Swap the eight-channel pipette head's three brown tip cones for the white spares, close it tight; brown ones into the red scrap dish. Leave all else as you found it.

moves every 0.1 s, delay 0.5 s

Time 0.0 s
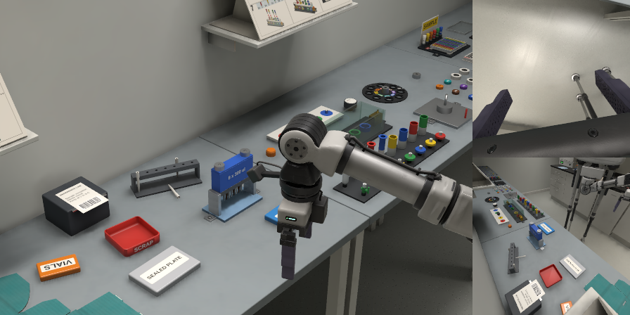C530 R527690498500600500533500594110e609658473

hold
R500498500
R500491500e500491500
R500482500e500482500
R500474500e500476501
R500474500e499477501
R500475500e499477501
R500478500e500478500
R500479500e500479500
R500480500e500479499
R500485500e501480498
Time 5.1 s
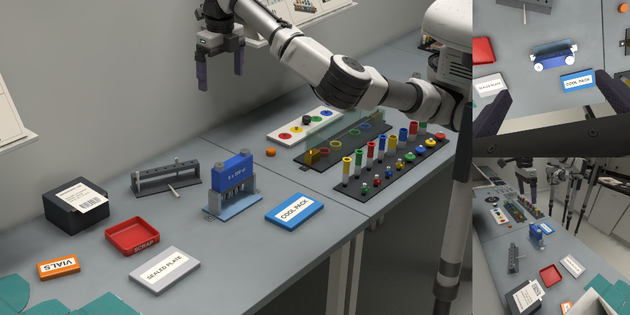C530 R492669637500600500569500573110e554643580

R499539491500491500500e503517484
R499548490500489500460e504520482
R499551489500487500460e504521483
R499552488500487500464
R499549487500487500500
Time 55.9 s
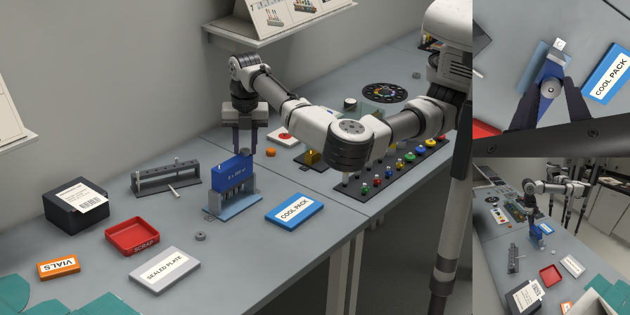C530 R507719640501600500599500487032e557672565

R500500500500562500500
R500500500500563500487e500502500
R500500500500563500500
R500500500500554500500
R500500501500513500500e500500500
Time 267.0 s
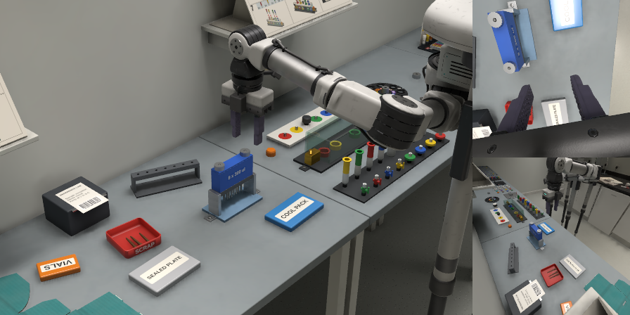C530 R507692608500600500579500439050e576652552

hold
hold
hold
hold
hold
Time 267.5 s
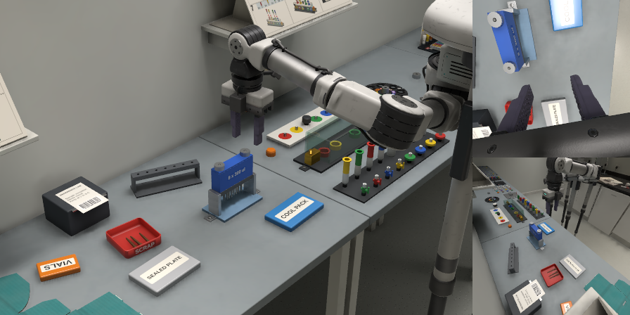C530 R507692608500600500579500439050e576652552

done
